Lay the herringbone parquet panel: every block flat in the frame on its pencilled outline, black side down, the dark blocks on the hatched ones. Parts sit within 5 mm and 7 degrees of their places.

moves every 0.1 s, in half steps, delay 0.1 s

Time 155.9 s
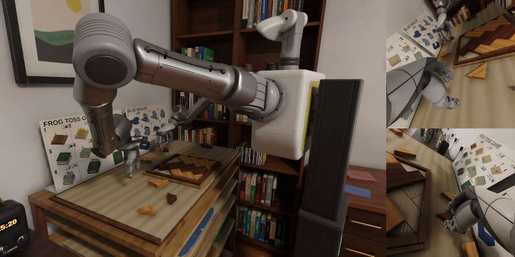C513 R462593539497600498421497439019t516533634i526569635m507568635r489545562e559500564 L443588441500600504507504400055t513484634i525414635m507414636r489456571e463488347

R594496475500468500500t500511497
R600500473500466498500t500511497r500502499
R598500473498464498500t500511497e538486521
R598500473498464498500t500511497e536490520 L502498500
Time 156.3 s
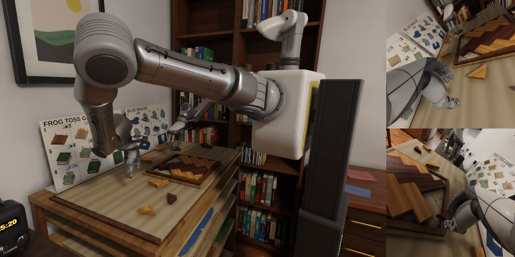C513 R479592534497600498435497424019t516533634i526569635m507568635r489546561e567497569 L443588441500600504507504400055t513484634i525414635m507414636r489456571e463488347

R588500475498468498500t500511497e534492518
R570500481500476498500t500511497
R546500487500484498500t500511497
Rt499511497
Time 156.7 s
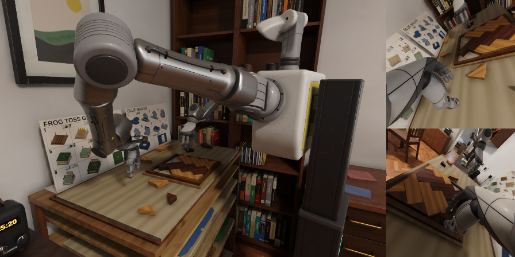C513 R498592528498600497455497411019t516533634i526569635m507568635r489547560e576493573 L443587441500600504507504400055t513484634i525414635m507414636r489456571e463488347

Rt499511497
R502500500t499511497
Rt499511497
Rt499511497
